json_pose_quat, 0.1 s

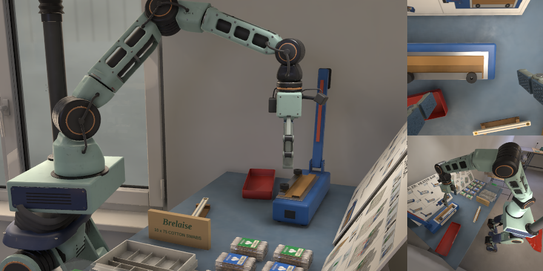R 577 56 160, 0 0 -100, -5 -100 0, 138. Base. Camera 512 -1081 463, -13 97 -20, 99 13 -1
{"arm": {"position": [0.577, 0.056, 0.160], "rotation": [0.002, -1.000, 0.024, -0.001], "gripper": 0.138}, "base": [0.000, 0.000, 0.000]}

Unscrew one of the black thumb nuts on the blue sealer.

{"arm": {"position": [0.577, 0.057, 0.157], "rotation": [0.000, -1.000, 0.025, -0.002]}}
